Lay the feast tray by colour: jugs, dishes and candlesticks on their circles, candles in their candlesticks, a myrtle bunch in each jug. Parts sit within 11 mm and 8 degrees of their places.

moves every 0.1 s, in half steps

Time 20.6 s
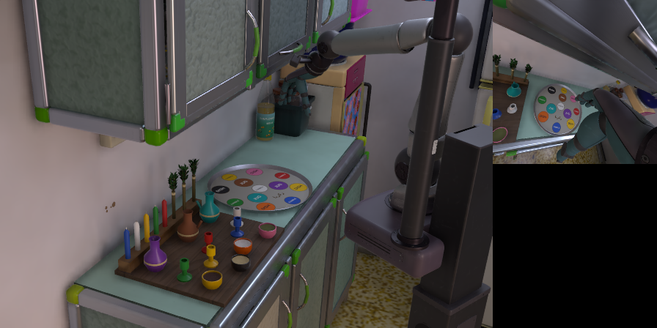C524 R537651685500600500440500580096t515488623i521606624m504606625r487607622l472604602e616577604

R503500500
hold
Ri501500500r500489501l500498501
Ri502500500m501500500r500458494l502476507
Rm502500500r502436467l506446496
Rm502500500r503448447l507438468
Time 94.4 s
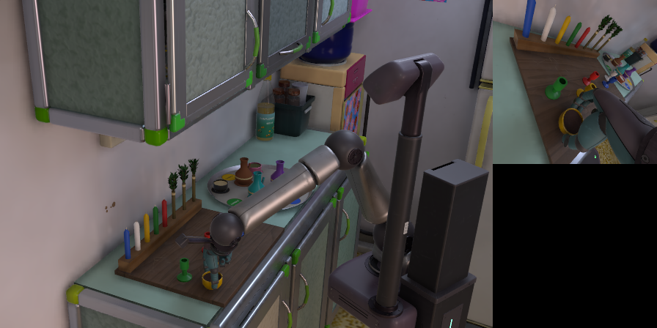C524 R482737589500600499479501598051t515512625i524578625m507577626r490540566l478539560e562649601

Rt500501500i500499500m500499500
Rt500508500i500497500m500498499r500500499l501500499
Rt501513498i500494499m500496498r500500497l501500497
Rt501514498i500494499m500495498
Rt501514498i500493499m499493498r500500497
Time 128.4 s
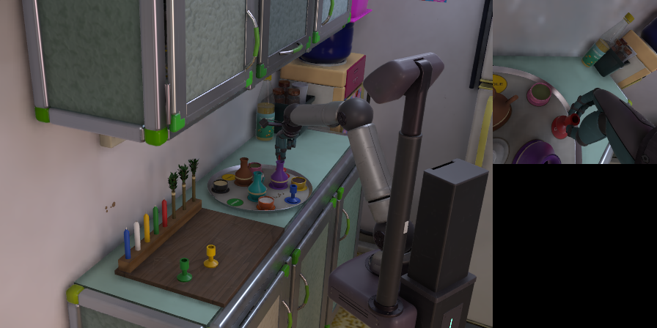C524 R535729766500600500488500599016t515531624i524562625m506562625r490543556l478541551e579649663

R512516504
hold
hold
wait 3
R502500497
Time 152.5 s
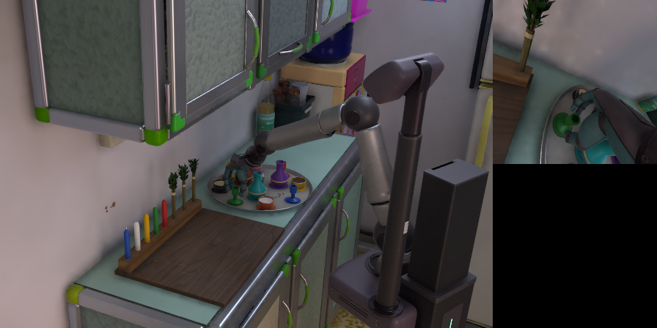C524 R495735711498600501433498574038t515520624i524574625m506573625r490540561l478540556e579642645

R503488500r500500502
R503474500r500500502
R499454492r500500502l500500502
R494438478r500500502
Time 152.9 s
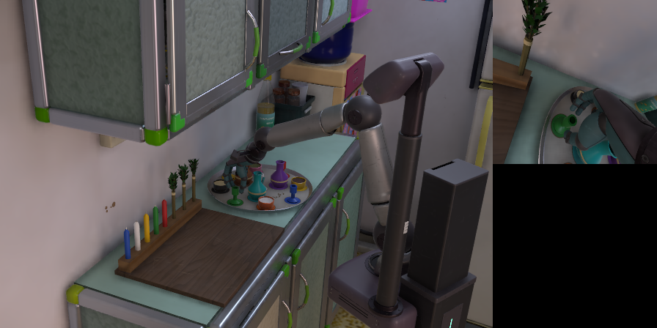C524 R494730711498600501433498574038t515520624i524574625m506573625r490540564l478539559e580641644

R482428448504494498500r500500502
R471426420505490496500r500500502
R462434395509482494500
R458444380510478493500t500503500i500497500m500496500
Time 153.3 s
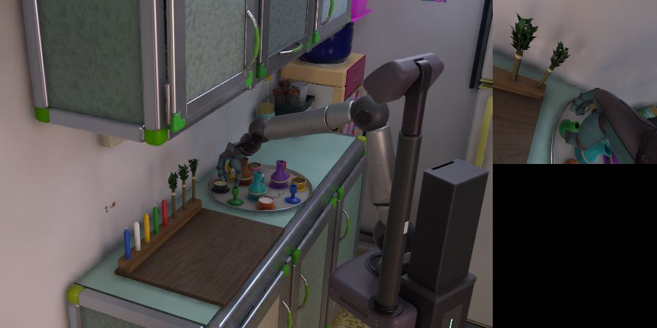C524 R489719697500600505428497570038t515520624i524573625m506573625r490540566l478539560e584638638

R457454372513474490500t500505500i500496500m500495500
R457458369514472491500i500496500
R458462367516470489500i500499500m500499500
R457462369516468489500i500498500m500499500
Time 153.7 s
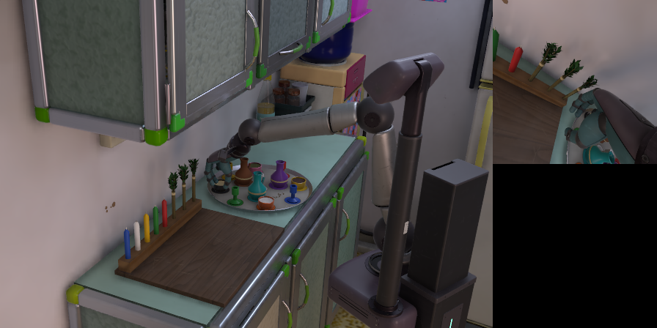C524 R481712676505599514418496557030t515524624i524570625m506569625r490540566l478539560e585637632

R454464369516468489500t500503500m500498500
R446466373516468489500t500501500m500499500
R435472385514468491500
R422476398514470491500m500501500
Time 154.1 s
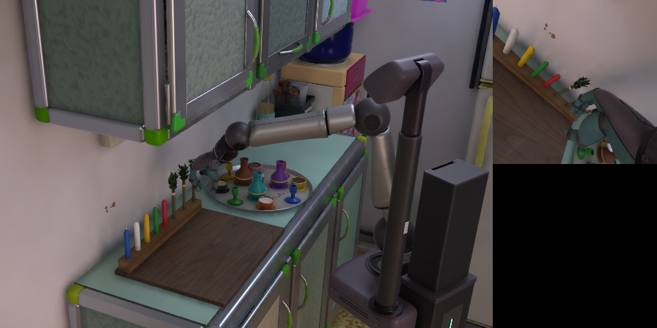C524 R472706656507597524408497540027t515526624i524568625m506567625r490540566l478539560e582638629

R409484425513474493500
R396492451510476493500
R396502478509480494500
R401508497508482496500
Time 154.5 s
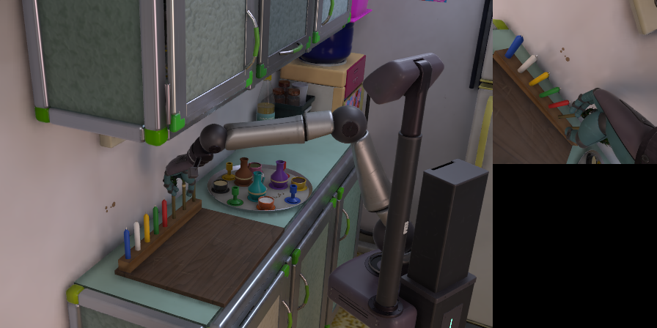C524 R456705648508595530404499528027t515526624i524568625m506568625r490540566l478539560e568643629

R421510510507488498500
R442510513
R464508510
R482504507
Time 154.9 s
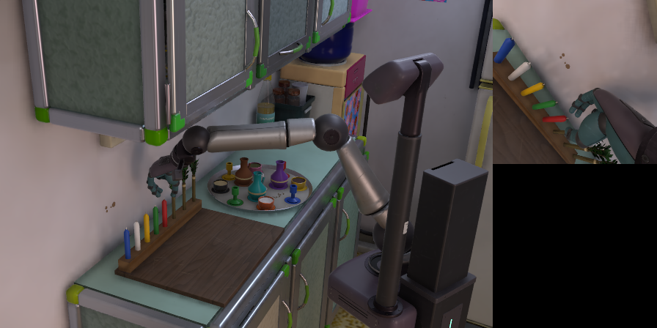C524 R444707650508594534403500523027t515526624i524568625m506568625r490540566l478539560e557650630

R493502502
hold
hold
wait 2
R504502501500498500500
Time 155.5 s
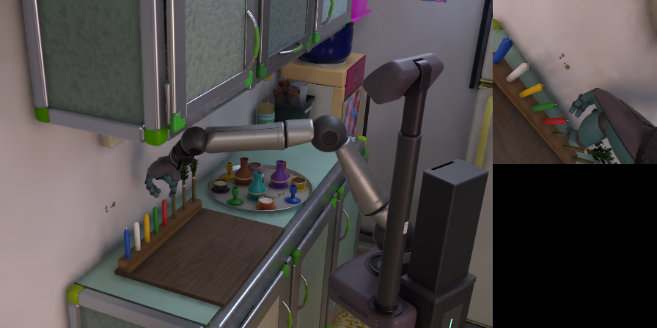C524 R443708650507594534403499523027t515526624i524568625m506568625r490540566l478539560e556651631

R503512502
R503524502498498499500
R503538500
R503546500
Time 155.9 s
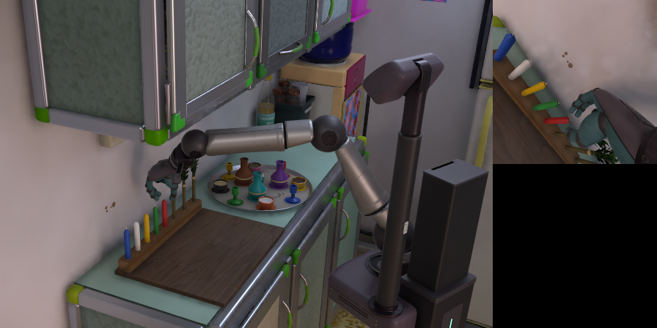C524 R443710650508594533402500522027t515526624i524568625m506568625r490540566l478539560e555651631

R503544500
R503538500t500505500i500496500m500495500
R503526500
R503516500i500496500m500495500
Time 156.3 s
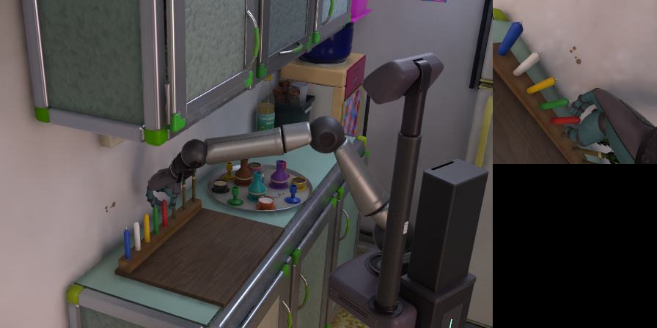C524 R443718650508594533402500522021t515529624i524565625m506565625r490540566l478539560e554652631

Rt500504500i500496500m500495500
Rt500504500i500496500m500495500
Rt500504500i500496500m500495500
Rt500504500i500495500m500495500
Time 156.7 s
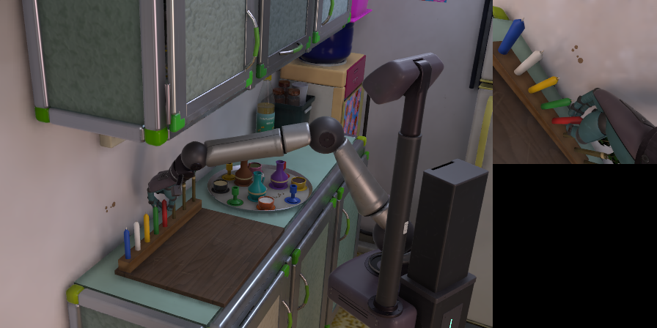C524 R443719650508594533402500522013t515533624i524561625m506560625r490540566l478539560e554652631

Rt500504500i500495500m500495500
Rt500499500i500495500m500499500
Rt500503499i499499500m500498499
Rt500510497i499497498m500495497r500500498l501500498
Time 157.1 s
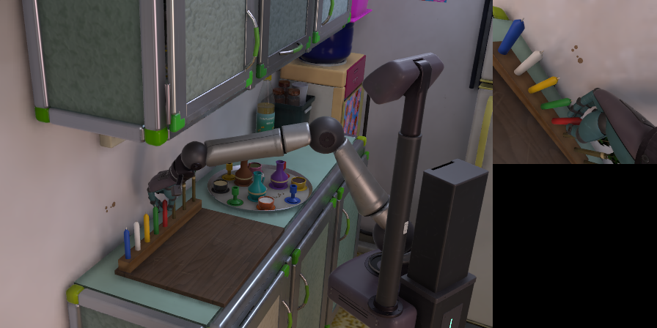C524 R443719650508594533402500522009t515533625i524557626m506557626r490540566l478539560e554652631

Rt501517494i498494497m500492496r500500497
Rt501513496i499495498m500494497l501500497
Rt501513496r500500497l501500497
Ri499494498m499494497r500500497
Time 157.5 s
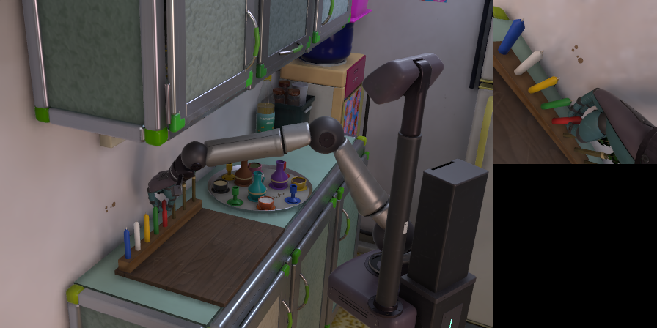C524 R443719650508594533402500522007t515535624i524558625m507556625r490540562l479539556e554652631

Rt501513496m499493497r500500497l500500498
Rr500500497l500500498
Rt501513496l500500498
Rt501514496r500501497l500501498
R503488500t501514495i498493498l500501498
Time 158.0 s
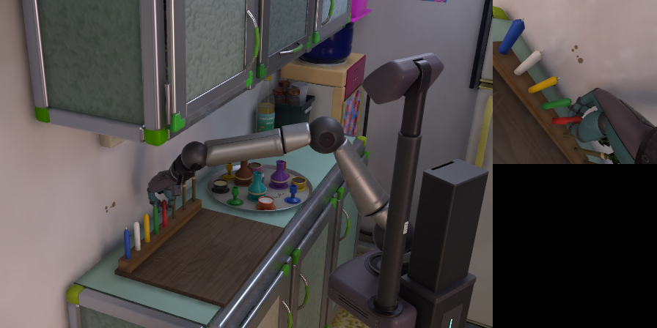C524 R443719650508594533402500522006t515536624i524558625m506556625r491540558l479540553e554652631

R503474500m500493497
R503446500t501515495r499501499l500501498
R506420499
R518404496
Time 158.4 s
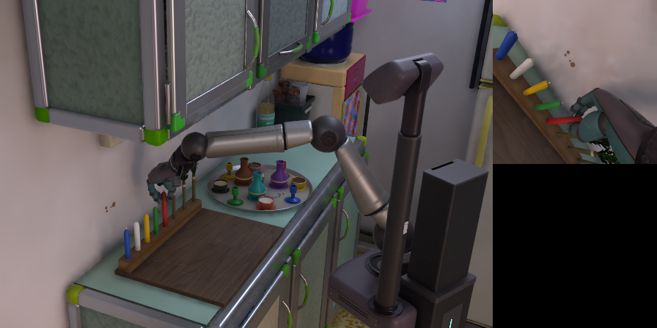C524 R443710650508594533402500522006t515536624i524558626m506556626r490541557l478541551e555651631

R533402493t501515494i498492497m499492496r500501499l500501500
R552410497t501516494l500501500
R568424509500502500500r500502499
R580444534
